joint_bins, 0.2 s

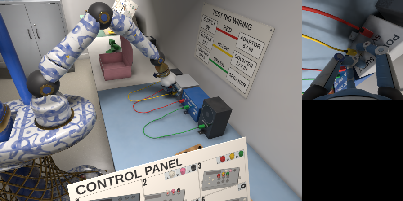R joints -17 43 -9 94 3 16 10, 674 89 43, 47 0 -88, 88 -1 47, 31, tips 0 24 114, 22 5 142, -24 3 141. Torso joints 534. Base. Camera 230 -736 669, 28 75 -60, 95 -32 4

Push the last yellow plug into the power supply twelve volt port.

127 124 128 139 127 123 127 60 128 127 125 131 129 126 128 128 128 128 128 128 128
